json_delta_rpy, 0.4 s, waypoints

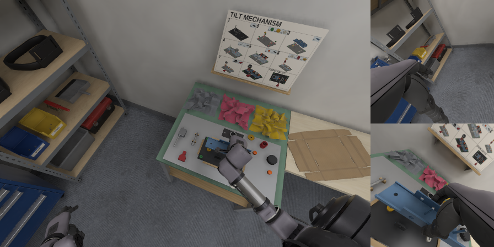R 321 -397 893, 0 0 -100, 53 -85 0, 52, tips 15 12 125, 23 79 125, 5 79 126, -12 43 56, -28 40 51. L 455 339 889, 0 0 -100, -100 0 0, 96, tips 15 12 123, 26 -105 124, 5 -106 125, -16 -106 122, -40 -102 103. Base. Head -36 60. Camera 214 -39 1668, 41 -29 -87, -58 -81 0

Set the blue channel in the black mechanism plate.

{"right": {"position": {"x": 1.8, "y": -1.0, "z": -10.0}, "rotation": {"roll": 0.4, "pitch": -0.3, "yaw": 0.0}, "grip": 0.39, "thumb": {"thumb_x": 3.6, "thumb_y": 37.3, "thumb_z": -9.3}, "index": {"index_x": -1.9, "index_y": -18.2, "index_z": -3.3}, "middle": {"middle_x": 0.0, "middle_y": -19.4, "middle_z": -5.6}, "ring": {"ring_x": 0.2, "ring_y": -0.7, "ring_z": 0.7}, "little": {"little_x": 0.2, "little_y": 0.1, "little_z": -0.1}}, "left": {"position": {"x": 0.5, "y": -0.3, "z": 0.1}}, "base": {"forward": 0.3, "left": 0.0, "turn_left": 0.0}, "head": {"pan": 0.1, "tilt": 0.0}}
